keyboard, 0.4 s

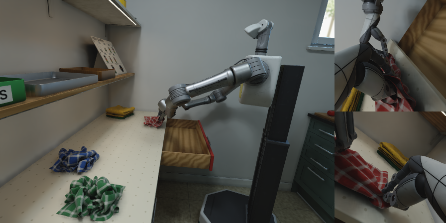R -17 465 1602, -37 93 1, -93 -37 4, 0, tips 18 44 134, 26 55 136, 3 51 134, -11 49 131. L -24 464 1449, -29 91 31, -20 26 -94, 0, tips 16 -38 135, 23 -50 125, 5 -48 121, -11 -60 131. Base. Camera 1313, 2 26 97, 100 -7 0

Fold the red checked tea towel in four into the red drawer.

R> d16 f4 s1 L> d16 f4
